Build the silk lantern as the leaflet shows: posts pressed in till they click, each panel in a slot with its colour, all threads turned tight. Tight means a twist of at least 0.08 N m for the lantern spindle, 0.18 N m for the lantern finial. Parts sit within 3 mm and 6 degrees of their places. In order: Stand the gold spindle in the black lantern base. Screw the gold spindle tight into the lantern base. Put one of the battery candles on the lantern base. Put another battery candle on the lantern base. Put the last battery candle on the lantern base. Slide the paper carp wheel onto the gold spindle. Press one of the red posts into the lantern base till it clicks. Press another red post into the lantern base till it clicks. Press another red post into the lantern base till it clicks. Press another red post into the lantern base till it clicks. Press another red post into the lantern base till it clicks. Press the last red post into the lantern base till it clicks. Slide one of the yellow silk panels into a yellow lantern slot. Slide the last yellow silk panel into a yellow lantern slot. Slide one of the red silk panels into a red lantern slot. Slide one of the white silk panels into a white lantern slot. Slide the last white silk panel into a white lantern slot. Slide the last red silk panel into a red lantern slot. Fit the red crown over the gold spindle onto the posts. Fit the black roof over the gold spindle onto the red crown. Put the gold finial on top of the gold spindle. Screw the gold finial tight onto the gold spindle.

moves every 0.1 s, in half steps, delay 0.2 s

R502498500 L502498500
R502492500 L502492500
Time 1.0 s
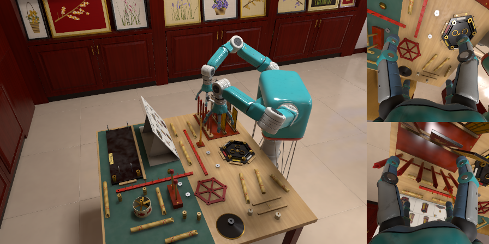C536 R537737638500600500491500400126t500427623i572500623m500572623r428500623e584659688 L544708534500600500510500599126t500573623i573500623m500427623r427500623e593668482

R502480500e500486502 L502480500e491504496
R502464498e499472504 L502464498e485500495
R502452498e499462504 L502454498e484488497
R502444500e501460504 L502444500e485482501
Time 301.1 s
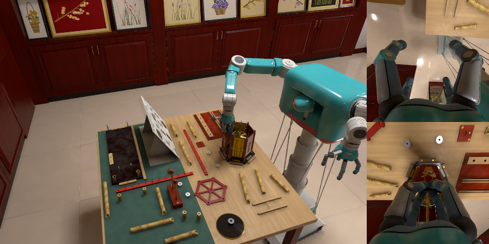C536 R561742558500600500546500589005t500491622i509500623m500510622r491500623e580669625 L662707448500600500409500541106t500560623i559500623m500440624r440500623e734653433

Ri482498489r520499488
Ri482498488r520498487
Ri482498488r520498487
Ri482498489r520498487
Ri482498489r520498487
R503496501i482498489r520498487
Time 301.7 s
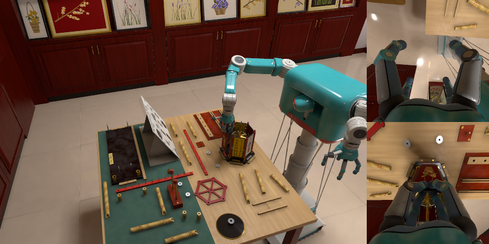C536 R561742558500600500546500589005t500491622i509500623m500510622r491500623e580669625 L662707448500600500409500541106t500560623i559500623m500440624r440500623e734653433

R511498501499498498500i482498489r520498487
R520500502497498499500i482498489r520498487
R525502505i482498489r520498487
R523502505i482498489r520498487
R514506504i482498489r520498487
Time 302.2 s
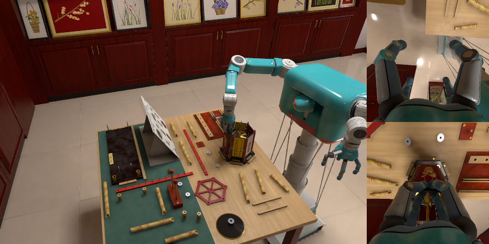C536 R563743558501600499546501589005t500491622i509500623m500510622r491500623e580669627 L662707448500600500409500541106t500560623i559500623m500440624r440500623e734653433

R505512503i482498489r520498487
R503516501i482498489r520498487
R502516499i482498489r520498487
R503516501i482498489r520498487
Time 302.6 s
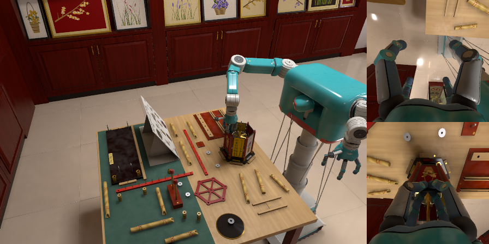C536 R565745559501600499546501589005t500491622i509500623m500510622r491500623e579670627 L662707448500600500409500541106t500560623i559500623m500440624r440500623e734653433

R501514502i482498489r520498487e500502494
R501508502i482498489r520498487
Ri482498489r520498487
Ri482498489r520498487
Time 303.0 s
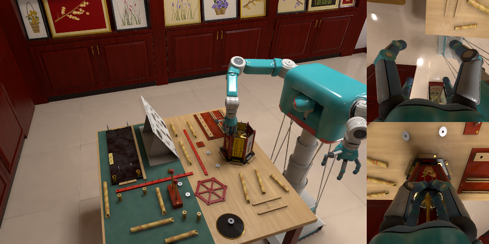C536 R565749559501600499546501589005t500491622i509500623m500510622r491500623e579670626 L662707448500600500409500541106t500560623i559500623m500440624r440500623e734653433

Ri482498489r520498487
Rt500510495i486498493m500487493r515498491
R503500501t500503499i495499498m500495498r505499498
R503498501t500499500i501500500m500501500r499500500
R502498499t500498500i502500500m500502500r498500500
R500498500t500497499i503500499m500503499r497500499
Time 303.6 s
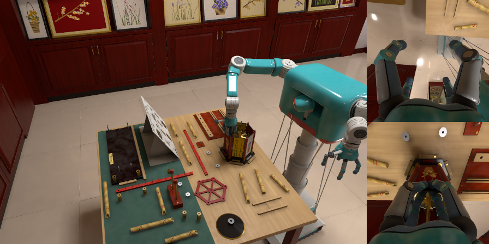C536 R565748559501600499546501589007t500490623i509500623m500510623r490500624e579670626 L662707448500600500409500541106t500560623i559500623m500440624r440500623e734653433

Rt500496499i504500499m500504499r496500499
Rt500493500i507500500m500507500r493500500
Rr494500500
Rt500497501m500503501r497500500
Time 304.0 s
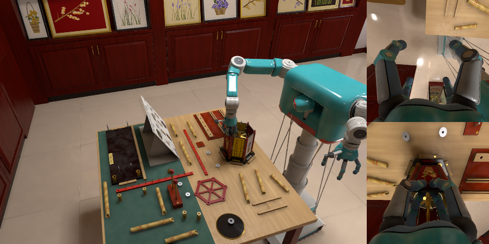C536 R565749558501600499546501589014t500486622i513500622m500514622r487500623e579670626 L662707448500600500409500541106t500560623i559500623m500440624r440500623e734653433

R503494501i501500500r499500500 L503496501
R503484501 L502488499
R503468501 L497480497t500496500i496500500m500503500r503500500
R502446506 L476484478500488500500m500504500r504500500
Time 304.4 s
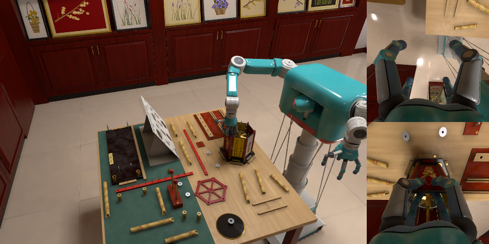C536 R565748559501600499546501589023t500482623i518500623m500518623r482500623e579670626 L662707448500600500409500541106t500560623i559500623m500440624r440500623e734653433

R499432517 L452496457500476500500i497500500r504500500
R498434553 L433514438500466500500t500495501i491500501m500509501r509500501
R498442591 L424526428498460501500t500499500i499500500m500501500r501500500e429502487
R500444609 L421530427498458501500t500496500i491500500m500509500r509500500e424502491
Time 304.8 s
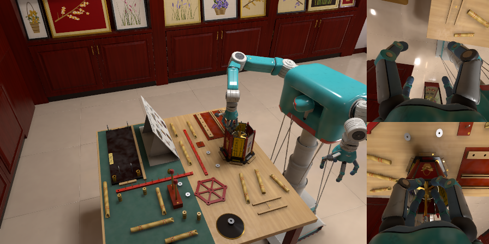C536 R565736561501600499546501589023t500482623i518500623m500518623r482500623e580665630 L655705441500600501404500530099t500556623i556500623m500444624r444500623e729653432

R501444613 L419530425498460501500t500502499i504500499m500497499r497500499
R500448611502498499500 L423532426498460501500
R498448610 L429530431498464501500
R500448611502500499500 L445520448499472503500r498500500
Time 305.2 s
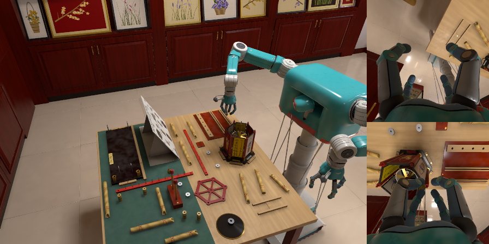C536 R565724588500600499545501589023t500482623i518500623m500518623r482500623e587656657 L635713423501600501400501496095t500555623i553500623m500447623r447500623e708655429

R507448613 L464512467499482503500i501500500
R519450611 L484504484498490501500
R533458607502500499500
R556472593
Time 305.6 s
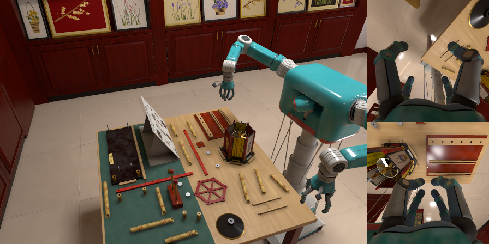C536 R565714609500600499545501589023t500482623i518500623m500518623r482500623e596653672 L627717415500600501402500481098t500556623i556500623m500444623r444500623e699658430

R573484577
R565492552
R548496531502500499500
R524498515
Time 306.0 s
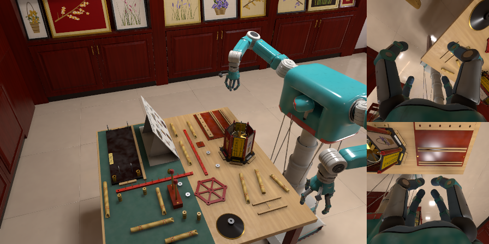C536 R579709629500600500545500589023t500482623i518500623m500518623r482500623e615653692 L627717415500600501402500480098t500556623i556500623m500444623r444500623e698658430

hold
hold
hold
R500504487500498500500t500496500i504500500m500504500r496500500
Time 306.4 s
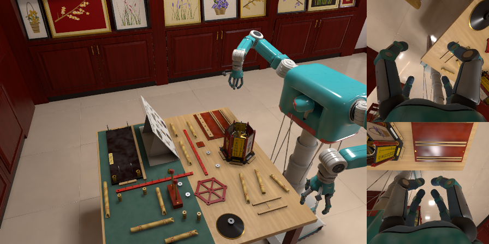C536 R582709631500600500545500589023t500482623i518500623m500518623r482500623e618653694 L626717415500600500402500480098t500556623i556500623m500444623r444500623e698658430

R495512472500494500500t500495500i505500500m500505500r495500500
R489526447500486500500m500504500e452492463
R483538421500478500500
R480544406500474500500
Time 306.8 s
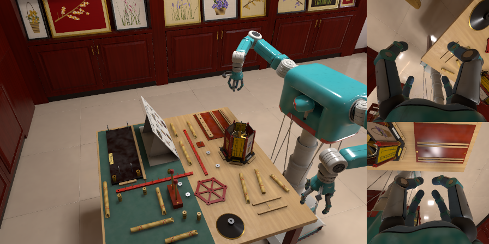C536 R580713625501600500540499592031t500478623i522500623m500522623r478500623e612653690 L627717415500600500402500480098t500556623i556500623m500444623r444500623e698658430

R481550401500474500500
R481550401498474501500
R481548401498474501500
R481548401499474503500
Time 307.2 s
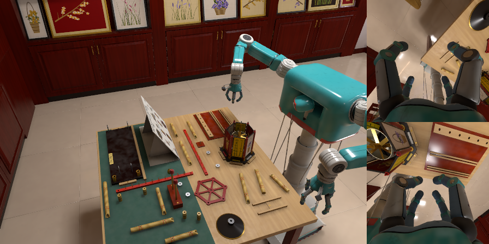C536 R576724604501600501521499598032t500477623i523500623m500522623r477500623e595655672 L627717415500600500402500480098t500556623i556500623m500444623r444500623e698658430

R481550401499474503500
R482548407498476501500e460526404
R484544419498478501500e471528417
R490532451500486500500e483524449
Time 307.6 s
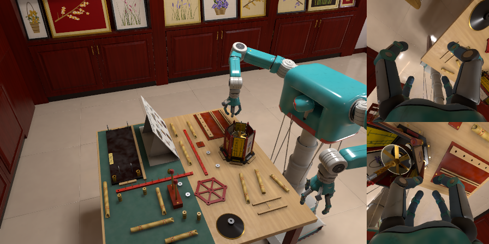C536 R571735582501600501502499600032t500477623i523500623m500522623r477500623e583661651 L626717415500600500402500480098t500556623i556500623m500444623r444500623e698658430

R499522484500494500500
R502508499
hold
hold
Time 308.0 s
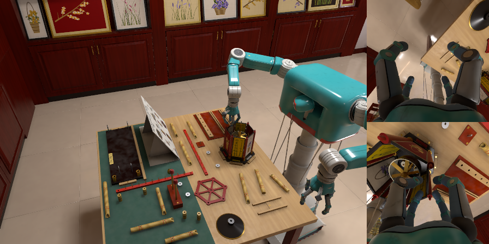C536 R570741575501600501496499600032t500477623i523500623m500522623r477500623e581665644 L626717415500600500402500480098t500556623i556500623m500444623r444500623e698658430

hold
R501498502
hold
hold
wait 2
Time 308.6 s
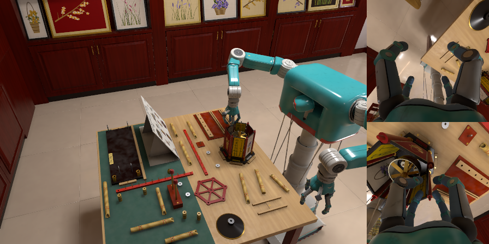C536 R570741575501600500496500600032t500477623i523500623m500522623r477500623e581665644 L627717415500600501402500480098t500556623i556500623m500444623r444500623e698658430

hold
R503496501
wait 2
R503498501
hold
R503500501
R504512501498500501500
R506524500
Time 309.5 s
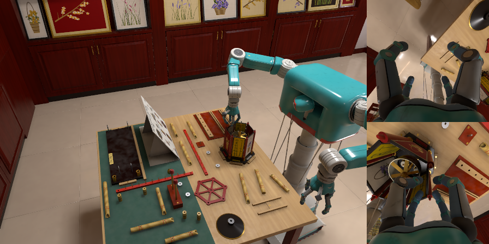C536 R570741576501600500496500600032t500477623i523500623m500522623r477500623e581665644 L627717415500600501402500480098t500556623i556500623m500444623r444500623e698658430

R504530501
R502530499t500501500
R499518503t500505498i494500498m500494498r506500498
R497504505t500504500i497500500m500497500r503500500
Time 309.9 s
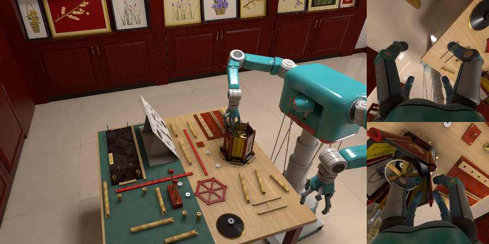C536 R571747575500600500496500600032t500477623i523500623m500522623r477500623e580668643 L626717415500600500402500480098t500556623i556500623m500444623r444500623e698658430

R496496506t500503499i496500499m500496499r504500499
R496496506t500506497i491500496m500491496r509500496
Rt500501500i499500500m500499500r501500500
Rt500504499i494500498m500494498r506500498
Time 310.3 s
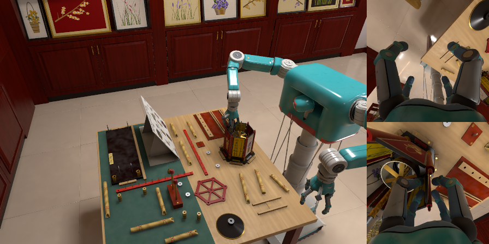C536 R570748576500600500496500600021t500483622i517500621m500517621r483500621e581669644 L627717415500600500402500480098t500556623i556500623m500444623r444500623e698658430

Rt500498502i502500503m500502503r497500503
Rt500502501i500500502m500499502r500500502
Ri499500502m500499502r501500502
Rt500503501i496500501m500496501r504500501
Rt500504500i495500500m500495500r505500500
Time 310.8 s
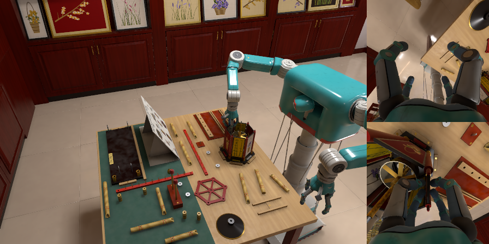C536 R570748576500600500496500600018t500484622i516500623m500515623r484500622e581669644 L627717415500600501402500480098t500556623i556500623m500444623r444500623e698658430

Rt500504500i495500500m500495500r505500500
Rt500505500i494500500m500494500r506500500
Rt500501500i498500499m500497499r502500499
Rt500505497i491500494m500490494r509500494
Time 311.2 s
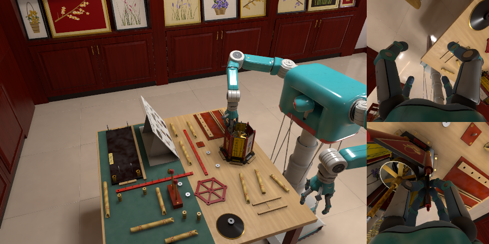C536 R570748576500600500496500600010t500488623i512500624m500512624r488500624e581669644 L627717415500600501402500480098t500556623i556500623m500444623r444500623e698658430

Rt500510493i484500489m500483489r516500489
Rt500513492i481500488m500481487r519500488
Ri483500489
Rt500511493
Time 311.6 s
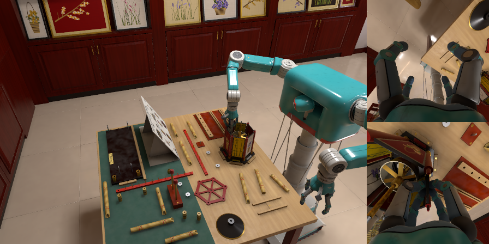C536 R570748576500600500496500600006t500490622i509500622m500509623r490500622e581669644 L626717415500600501402500480098t500556623i556500623m500444623r444500623e698658430

Rm500483489
Ri484500490
Rt500508495i487500493m500487492r514500492
Rt500503499i496500498m500495498r505500498
R502498499t500499500i501500500m500501500r499500500
Rt500498500i502500500m500502500r498500500
Rt500497499i503500499m500503499r497500499
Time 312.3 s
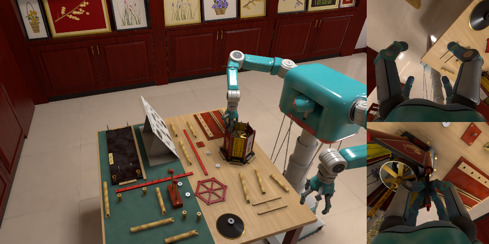C536 R570748576500600500496500600007t500489623i510500623m500510623r489500623e581669644 L627717415500600500402500480098t500556623i556500623m500444623r444500623e698658430

Rt500496500i504500500m500504500r496500500
Rt500495500i506500500m500507500r495500500
Rt500496501i505500501
Rt500498501
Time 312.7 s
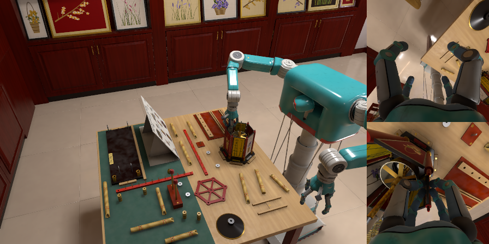C536 R570748576500600500496500600016t500485622i514500622m500514623r485500623e581669644 L627717415500600501402500480098t500556623i556500623m500444623r444500623e698658430

hold
R501496502 L503494501
R501484502 L503486501
R503466503 L503480501
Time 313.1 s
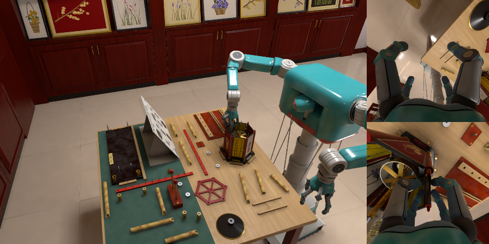C536 R570748576500600500496500600022t500482623i517500623m500518623r483500623e581669644 L627717415500600500402500480098t500556623i556500623m500444623r444500623e698658430

R505444509500502500500m500499500 L503494501
R507428521500504500500 L501510502
R514428556500510500500 L500512500
R524436593500518500500
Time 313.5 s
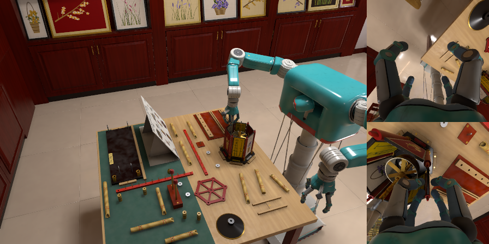C536 R570740578500600500497500600022t500483623i517500623m500518623r483500623e581665646 L627715415500600501402500480098t500556623i556500623m500444623r444500623e698657430

R528442613500520500500e554460607 L503496503
R528442613500520500500
R528442611500522500500
R526442612502520499500
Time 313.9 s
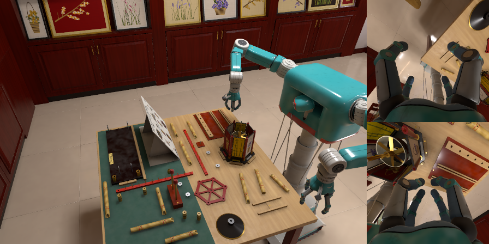C536 R575725601500600499511501599022t500482623i517500623m500517623r483500623e593655670 L626717415500600501402500480098t500556623i556500623m500444623r444500623e698658430

R525444610502520499500
R525446601502518499500
R521458577501514497500
R515472552499510498500
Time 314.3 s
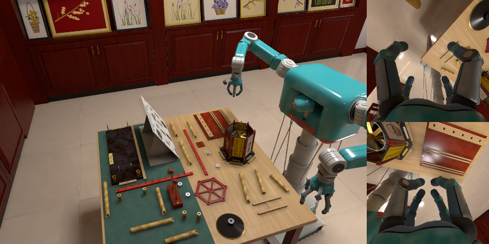C536 R580713624499600500526501597021t500483623i517500623m500517623r483500623e612653690 L627717415500600501402501480098t500556623i556500623m500444623r444500623e698658430

R506484525
hold
hold
hold
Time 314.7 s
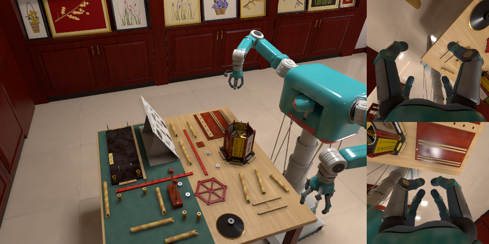C536 R582709631500600499530501595021t500483623i517500623m500517623r483500623e619653694 L627717415500600500402500480098t500556623i556500623m500444623r444500623e698658430

R502498499 L502498499
B500499494
B501499484
L502496499 B502499470
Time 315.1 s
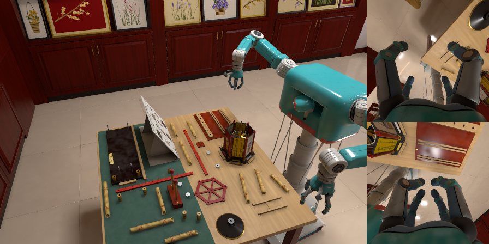C536 R582709631500600499530501595021t500483623i517500623m500517623r483500623e619653694 L626717415500600500402500480098t500556623i556500623m500444623r444500623e698658430

R503498503 L501496502 B502498459
R501498504500502500500 L497496503 B503497449
B504495441
B504494435
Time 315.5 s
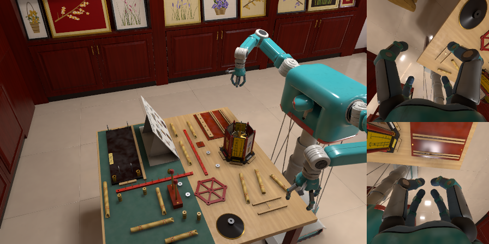C536 R588709640500600499539501592021t500483623i517500623m500517623r483500623e628653699 L611717421500600501401500490098t500556623i556500623m500444623r444500623e687658429

R501500502 B504492432
R503498501 L500498500 B504490430
L501498502500502500500 B505487430
B505485430
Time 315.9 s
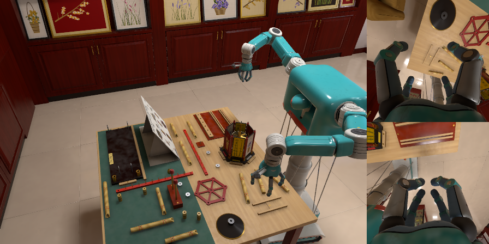C536 R606709661500600499561501580021t500483623i517500623m500517623r483500623e661653708 L576717442500600500401500514098t500556623i556500623m500444623r444500623e648658433

B505483433
L501498499 B506481436
B506479441
B507477449
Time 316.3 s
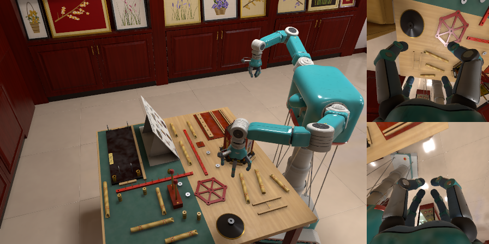C536 R625709675500600500576501565021t500483623i517500623m500517623r483500623e690653710 L549717468501600500406500535098t500556623i556500623m500444623r444500623e618658443

B507475457
R500498500 B506474471
L502498497 B505472488
L504498493502498501500 B504471493
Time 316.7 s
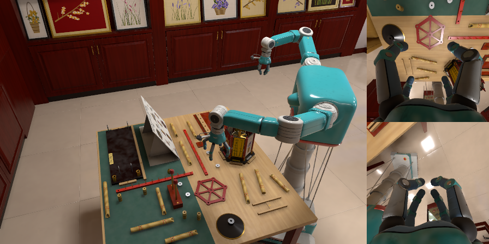C536 R639710682500600499585501553021t500483623i517500623m500517623r483500623e708653707 L534717489501600500413501548098t500556623i556500623m500444623r444500623e599658454

R504496498
hold
hold
L500498500 B500500500
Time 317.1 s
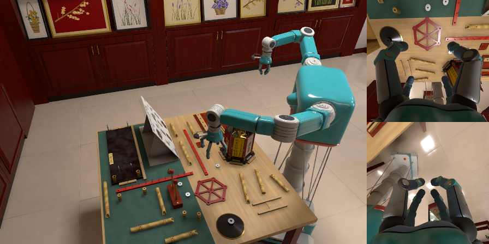C536 R640709683500600500585501552021t500483623i517500623m500517623r483500623e709653707 L533717490500600501413500549098t500556623i556500623m500444623r444500623e597658454

E509500
E531501
E561501
E593501
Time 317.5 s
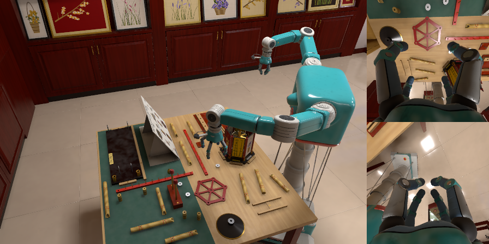C536 R640709682500600500585501552021t500483623i517500623m500517623r483500623e709653707 L534717490500600501413500549098t500556623i556500623m500444623r444500623e597658454

E620501
E641501
E653501
E655501
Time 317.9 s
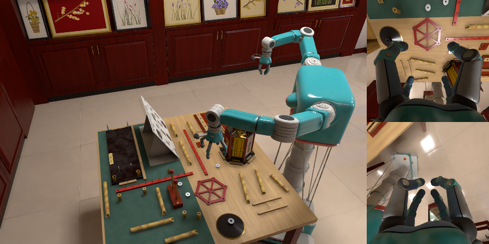C536 R639709683500600500585501552021t500483623i517500623m500517623r483500623e708653707 L533717490500600501413500549098t500556623i556500623m500444623r444500623e597658454

R502498499 L500498500 E647501
E630500
E605500
E573500
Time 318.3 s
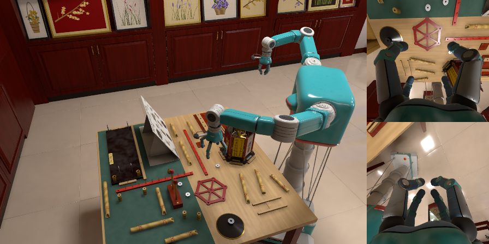C536 R639709683500600500585501552021t500483623i517500623m500517623r483500623e708653707 L533717490500600501413500549098t500556623i556500623m500444623r444500623e597658454

hold
hold
hold
hold
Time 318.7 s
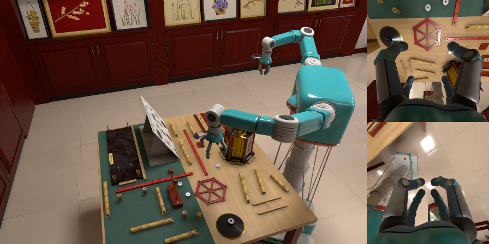C536 R640709683500600500585501552021t500483623i517500623m500517623r483500623e709653707 L533717490500600501413500549098t500556623i556500623m500444623r444500623e597658454

hold
hold
hold
L502510501
